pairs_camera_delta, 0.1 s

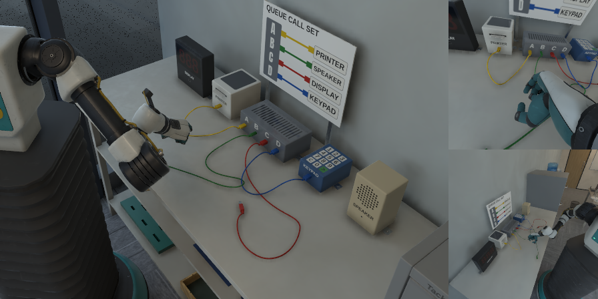R -170 -47 1640, -18 40 90, 95 -16 26, 13, tips 17 27 107, 17 66 108, 7 43 74, -10 41 66, -21 39 59. Base. Camera 1119, 0 -76 -65

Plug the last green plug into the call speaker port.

position x=-45 y=+9 z=+4 rotation rx=+1.4 ry=-11.2 rz=-10.3 thumb thumb_x=+0 thumb_y=+0 thumb_z=+0 index index_x=+0 index_y=+0 index_z=+0 middle middle_x=+0 middle_y=+0 middle_z=+0 ring ring_x=+0 ring_y=+0 ring_z=+0 little little_x=+1 little_y=+0 little_z=-1 | base forward=+0 left=+0 turn_left=+0.0
